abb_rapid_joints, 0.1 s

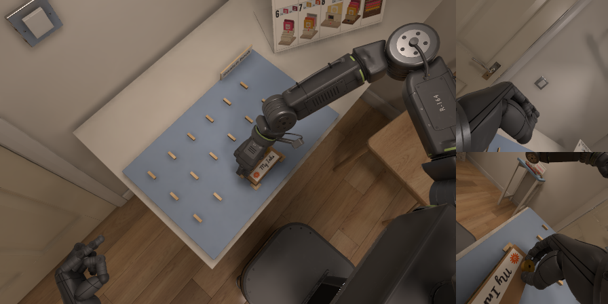R joints 100 39 -120 108 115 -34 -41, 444 -60 47, 0 -1 -100, 0 100 -1, 17, tips 13 24 104, 20 53 105, 5 54 105, -8 34 48, -18 34 43. L joints 9 58 17 115 104 -41 61, 504 289 341, 25 -97 1, -97 -25 0, 0, tips 18 -37 67, 15 -40 105, 5 -37 63, -8 -34 56, -19 -32 50. Torso joints 700. Camera 342 179 868, 20 -26 -94, -74 -67 3
T_ROB_R: MoveAbsJ [99.7,39.2,-120.0,107.7,115.1,-33.8,-40.7], vmax, fine, tool0;
T_ROB_R: g_MoveTo 17.2;
T_ROB_R: Set_thumb [12.8,23.7,104.1];
T_ROB_R: Set_index [20.3,53.1,105.1];
T_ROB_R: Set_middle [5.0,53.7,105.0];
T_ROB_R: Set_ring [-8.0,34.2,48.3];
T_ROB_R: Set_little [-17.7,33.9,43.5];
T_ROB_L: MoveAbsJ [8.7,58.2,16.8,115.1,104.4,-40.6,61.2], vmax, fine, tool0;
T_ROB_L: g_MoveTo 0.0;
T_ROB_L: Set_thumb [18.1,-36.9,67.4];
T_ROB_L: Set_index [14.9,-39.8,104.5];
T_ROB_L: Set_middle [4.8,-36.9,62.9];
T_ROB_L: Set_ring [-8.2,-33.7,55.6];
T_ROB_L: Set_little [-19.1,-32.4,50.0];
Set_torso [700.3];

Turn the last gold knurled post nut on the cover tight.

T_ROB_R: MoveAbsJ [107.9,37.5,-130.8,115.8,83.4,-21.0,10.3], vmax, fine, tool0;
T_ROB_R: g_MoveTo 2.1;
T_ROB_R: Set_thumb [14.4,40.6,99.1];
T_ROB_R: Set_index [19.0,45.4,103.0];
T_ROB_R: Set_middle [4.7,46.2,102.3];
T_ROB_R: Set_ring [-8.0,35.0,47.6];
T_ROB_R: Set_little [-17.7,34.8,43.0];
T_ROB_L: MoveAbsJ [8.7,58.1,16.5,115.0,104.4,-40.6,61.1], vmax, fine, tool0;
T_ROB_L: Set_thumb [18.1,-37.0,67.4];
T_ROB_L: Set_index [14.5,-39.5,104.5];
T_ROB_L: Set_middle [5.0,-36.7,63.3];
T_ROB_L: Set_ring [-8.0,-33.3,56.3];
T_ROB_L: Set_little [-18.8,-32.3,50.7];
